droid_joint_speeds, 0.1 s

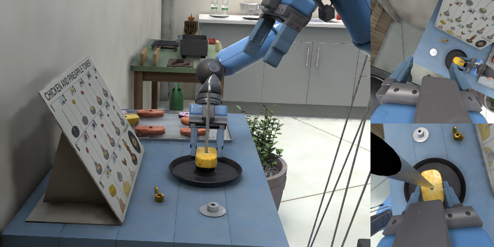R joints -23 29 40 37 -53 -75, 556 108 54, 11 58 -81, 98 -18 0, 53. L joints 17 8 128 6 -109 -8, 504 325 338, 46 5 -88, 10 -99 0, 94. Torso joints 820. Base. Camera 778 1197 474, -14 -94 -30, -99 14 3

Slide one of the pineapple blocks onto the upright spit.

[0.00, 0.06, -0.15, 0.03, 0.04, -0.04, 0.46, 0.00, 0.00, 0.00, 0.00, 0.00, 0.00, 0.00, 0.000, 0.000, 0.000, 0.00]
